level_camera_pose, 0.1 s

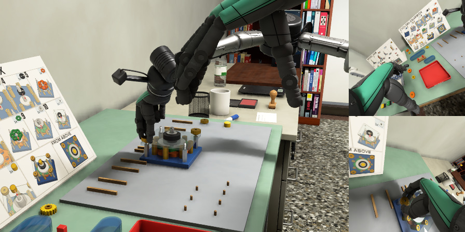R -67 330 946, 0 100 -1, -35 1 94, 19, tips 13 29 124, 24 63 125, 7 63 125, -10 41 59, -21 40 53. L 74 101 434, 0 100 0, 98 0 -22, 96, tips 15 12 123, 21 -106 124, 4 -106 125, -13 -107 122, -28 -104 102. Base. Camera 408, 0 28 96, 100 -1 0
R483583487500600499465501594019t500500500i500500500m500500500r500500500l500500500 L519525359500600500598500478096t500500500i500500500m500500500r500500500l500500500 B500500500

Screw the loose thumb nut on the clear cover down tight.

R483582487500600500510500599006t501500500i500501500m500501500r500500501l500500501 L518525359500600500598500478096
